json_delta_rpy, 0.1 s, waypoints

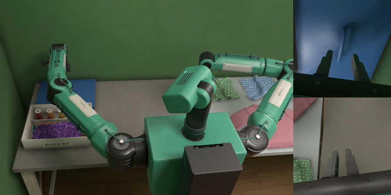R 467 -173 203, 0 0 -100, -33 94 0, 15. L 761 528 105, 0 0 -100, 100 -2 0, 39. Base. Camera -585 292 1136, 74 -14 -66, -14 -99 5

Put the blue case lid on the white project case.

{"right": {"position": {"x": -0.3, "y": 0.7, "z": 0.2}, "rotation": {"roll": -0.3, "pitch": 0.2, "yaw": -0.5}}, "left": {"position": {"x": -1.2, "y": -0.5, "z": -24.5}, "rotation": {"roll": 0.1, "pitch": -0.1, "yaw": 0.1}, "grip": 0.33}, "base": {"forward": 0.0, "left": 0.1, "turn_left": 0.0}}
